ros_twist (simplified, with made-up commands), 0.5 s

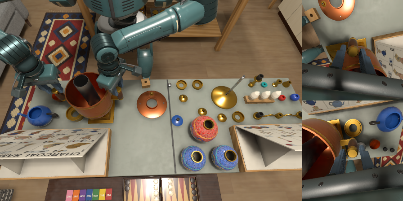R 470 -212 240, -1 1 -100, 9 -100 -1, 32. L 468 24 239, 1 1 -100, 90 -43 1, 32. Base. Camera 777 129 770, -43 4 -90, 3 100 2

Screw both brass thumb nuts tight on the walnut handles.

right_twist: {linear: {x: 0.000, y: 0.000, z: -0.001}, angular: {x: 0.01, y: 0.00, z: 0.48}}
right_gripper: {position: 0.019}
left_twist: {linear: {x: 0.001, y: 0.000, z: -0.001}, angular: {x: 0.00, y: -0.01, z: 0.48}}
left_gripper: {position: 0.019}
cmd_vel: {linear: {x: 0.000, y: 0.000}, angular: {z: 0.000}}
